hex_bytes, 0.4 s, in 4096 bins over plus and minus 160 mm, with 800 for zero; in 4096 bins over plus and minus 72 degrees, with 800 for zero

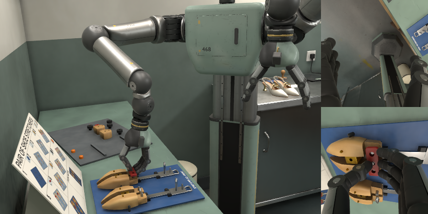R -118 518 1001, -20 98 -7, 93 21 29, 8, tips 0 -13 143, 23 13 146, 0 13 146, -23 13 146. L 289 222 780, 0 100 0, -89 0 45, 126, tips 0 76 145, 23 -74 147, 0 -74 147, -23 -74 147. Base. Camera 1429, -1 29 96, 100 4 0

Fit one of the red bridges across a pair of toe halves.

80480882B800800800FFF800800800800800800800800800800800800800800800800800800000800800800800800800800800800800800800800800800
